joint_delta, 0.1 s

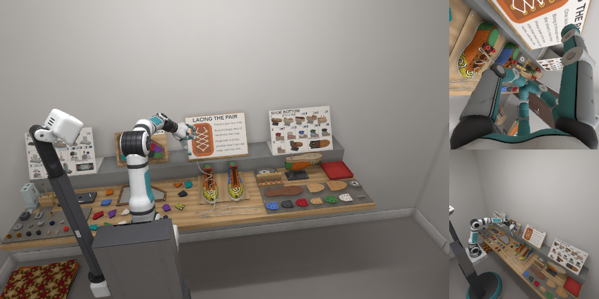R joints 6 11 99 -50 48 123, 657 -211 382, 41 -62 -67, -34 -79 52, 3, tips 0 -9 133, 91 -30 145, 6 7 133, -6 8 133, -96 -31 142. Torso joints 693. Base. Camera -833 -279 1203, 85 -6 -53, -10 -99 -5

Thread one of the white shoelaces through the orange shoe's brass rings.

R504489546507478284497t500503498i500500500m496496496r504495495l505501502 B500500500
